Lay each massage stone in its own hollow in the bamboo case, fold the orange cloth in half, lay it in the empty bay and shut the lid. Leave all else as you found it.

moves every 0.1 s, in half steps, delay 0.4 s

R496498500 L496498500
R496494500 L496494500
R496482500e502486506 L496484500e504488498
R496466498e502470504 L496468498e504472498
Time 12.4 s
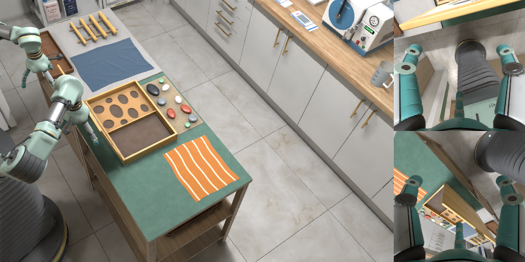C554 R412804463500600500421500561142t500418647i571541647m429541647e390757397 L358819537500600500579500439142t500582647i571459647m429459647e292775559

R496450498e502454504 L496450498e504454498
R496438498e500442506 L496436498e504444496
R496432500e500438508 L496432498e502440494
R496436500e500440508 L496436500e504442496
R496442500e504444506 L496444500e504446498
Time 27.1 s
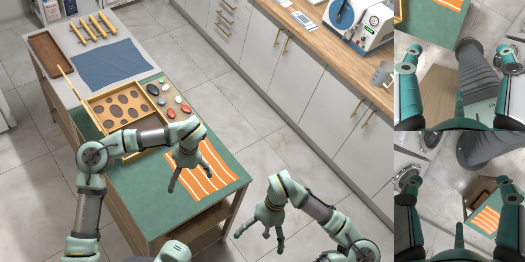C554 R575798369494598480432511573142t500418647i571541647m429541647e632760341 L511786413500600500600500495142t500582647i571459647m429459647e444741394

B502440551
B502441549
B502442548
B502444546
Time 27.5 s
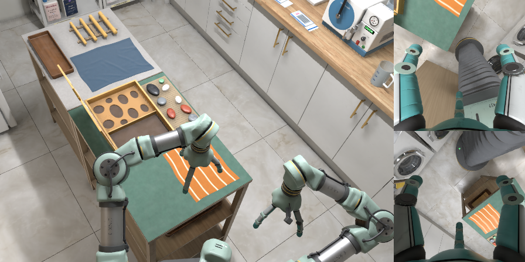C554 R590798381497598479421511561142t500418647i571541647m429541647e651760363 L520786415500600500599500511142t500582647i571459647m429459647e457741385

B502446545
B502448544
B502451542
B502453540
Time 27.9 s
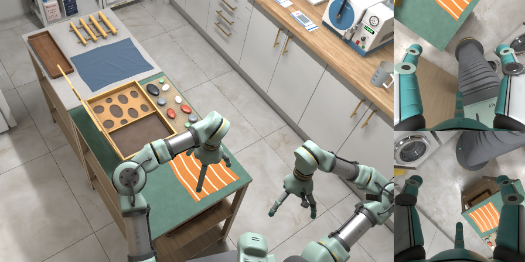C554 R602798395500598479413511549142t500418647i571541647m429541647e666760386 L528786418500600500597500526142t500582647i571459647m429459647e470741379

B501455538
B501457536
B501460534
B501463531
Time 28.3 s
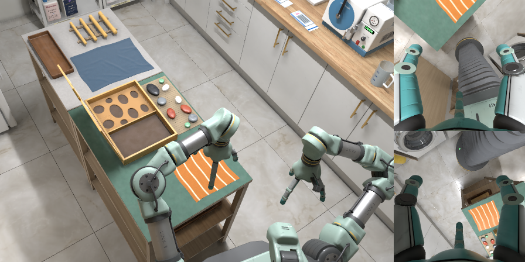C554 R612798408503598479408511537142t500418647i571541647m429541647e675760408 L535786422500600500592500538142t500582647i571459647m429459647e482741376

B501465529
B501468527
B501471525
B500474521
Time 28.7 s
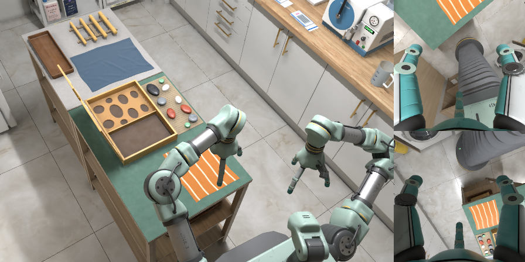C554 R618798420505598479404511527142t500418647i571541647m429541647e681760427 L540786425500600500588500548142t500582647i571459647m429459647e493741374

B500477519
B500481517
B500484514
B500487511
